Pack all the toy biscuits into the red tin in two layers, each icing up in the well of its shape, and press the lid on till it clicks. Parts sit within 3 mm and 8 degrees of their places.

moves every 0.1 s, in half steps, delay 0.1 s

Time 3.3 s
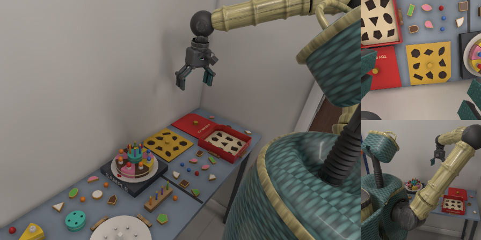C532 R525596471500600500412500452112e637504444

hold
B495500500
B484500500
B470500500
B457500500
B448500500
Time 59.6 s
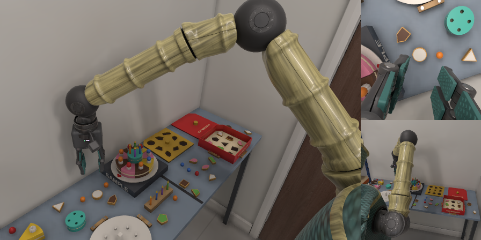C532 R442641396501600500403501476042e548522394

R410564448502522502500e418568452
R422562454502522502500e428566456
R438560465500520502500e444562465
R455554478500516504500e459556488
R471546487502512504500e476544507
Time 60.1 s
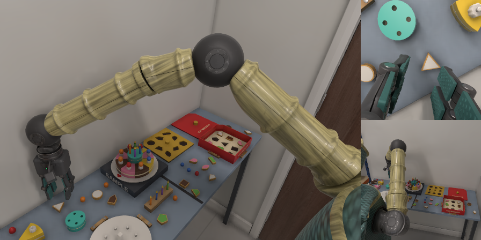C532 R421658383501600499400501496042e527541382

R486532495e487528511
R496518500500502502500
R500506502
hold
hold
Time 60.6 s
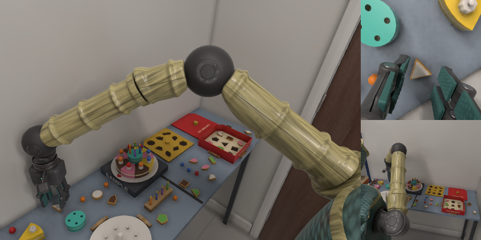C532 R418664381499600500400499500042e523548383

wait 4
R500500502
hold
hold
hold
R500508498
R502516500
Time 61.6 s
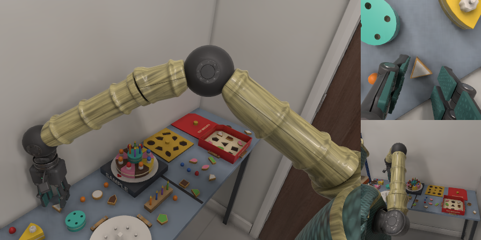C532 R418664382499600500400499500042e523548384

R500522500500500498500
R500520500
R500518498
R500516500
R500512500
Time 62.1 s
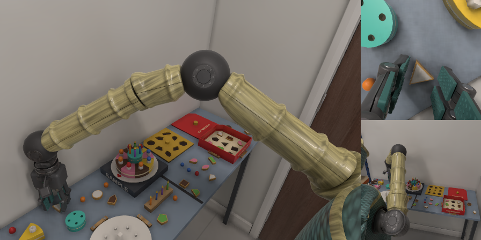C532 R418669382500600500400500500042e522551383

R500508500
R502504498
R502502498500500500460
R500500500500500500460
R500500500500500500460
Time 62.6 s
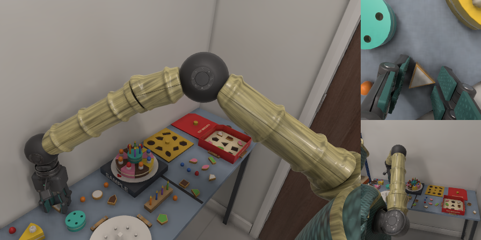C532 R418672382500600500400500500041e521552383

hold
hold
hold
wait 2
R502486500
R508470504500502500500
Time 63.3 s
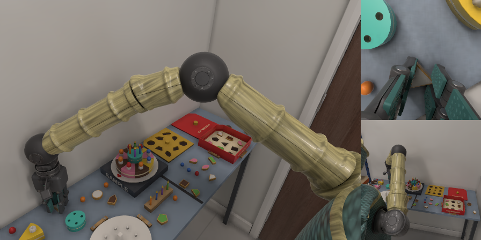C532 R418671382500600500400500500023e521551383

R523446515500504502500
R543426528500506500500e547434520
R564416543500508500500e563422529
R581416556500510498500e577416532
R591416563500510498500e584414534
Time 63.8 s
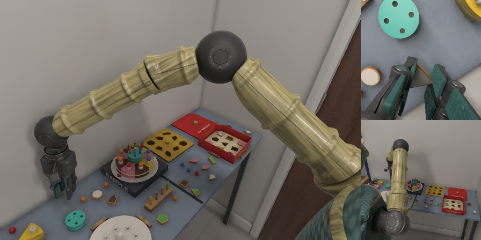C532 R427656388499600500400499504023e531537387

R595416563500510498500e591418532
R595418563500512498500e593424529
R595420563498512498500e595432527
R593432565498510498500e591442526
R593450565500510498500e585452526
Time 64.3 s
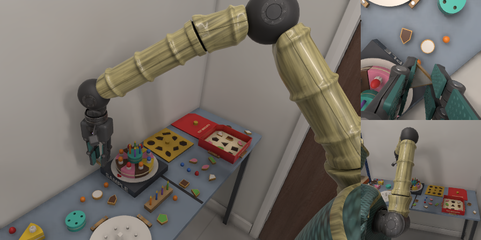C532 R452634404499600500401499515023e556515395

R593472563500510498500e579462526
R595490563500512498500e573472528
R595498565500512498500e571478527
R595500565500510498500e571480525
R595500563500510498500e571482523
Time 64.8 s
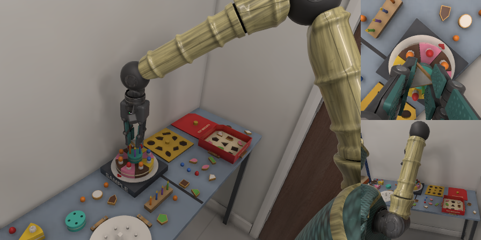C532 R478627421499600500403499525023e578505402

R593498563500510498500e571482521
R593498563500510498500e569486521
R593500563502510498500e569488519
R593502563502512498500e569490519
R593506561500512498500
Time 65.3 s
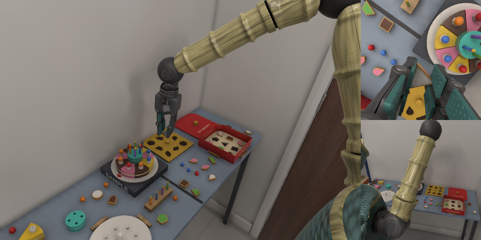C532 R504627439499600500406499534022e598501409

R593516561500510498500
R593530563500510498500e557504523
R593542563502510500500e553512529
R593554565502510500500e546516532
R593558561500510498500e538518532
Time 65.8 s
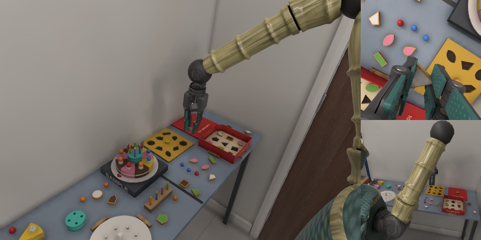C532 R529634456499600500410499543022e616502416

R591560561500512498500e534520534
R593562563502512498500e536522534
R593562561502510500500
R591562561502510500500
R587558560502510498500e532528536
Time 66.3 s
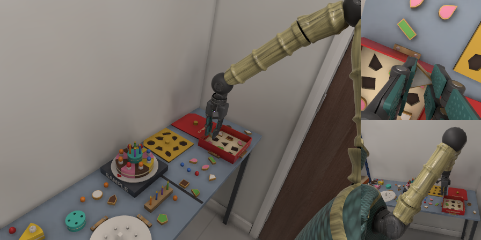C532 R555651473499600500415500552022e627508426

R576552552500510498500e528528533
R560544539500508500500e519524525
R537530524e507516514
R517516511502502498500e500508508
R504506504502502498500
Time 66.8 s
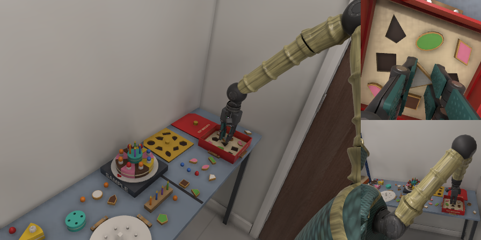C532 R573664485499600499419500558022e634515434

hold
hold
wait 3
R498498498
hold
hold
